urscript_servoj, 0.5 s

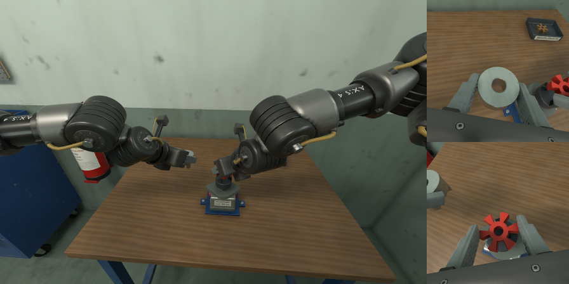R joints 122 20 -109 127 -63 -24 -5, 545 -77 173, 66 25 -71, 36 -93 0, 55. L joints 107 28 -92 117 -59 -26 -38, 590 47 191, 64 -44 -63, -57 -82 0, 55. Torso joints 618. Base. Camera 141 -8 517, 85 -7 -52, -9 -100 0
servoj([2.1368, 0.3475, -1.8955, 2.2169, -1.0954, -0.4271, -0.0803]) # right
rq_move(127) # right
servoj([1.8627, 0.4866, -1.5988, 2.0504, -1.0245, -0.4547, -0.6651]) # left
rq_move(129) # left
set_torso([0.618])
set_base([0.000, 0.000, 0.0000])

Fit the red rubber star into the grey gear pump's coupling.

servoj([2.1132, 0.3424, -1.9064, 2.2221, -1.0941, -0.4608, -0.0759]) # right
rq_move(129) # right
servoj([1.8642, 0.4874, -1.5979, 2.0533, -1.0250, -0.4563, -0.6629]) # left
rq_move(152) # left
set_base([0.000, 0.000, 0.0004])
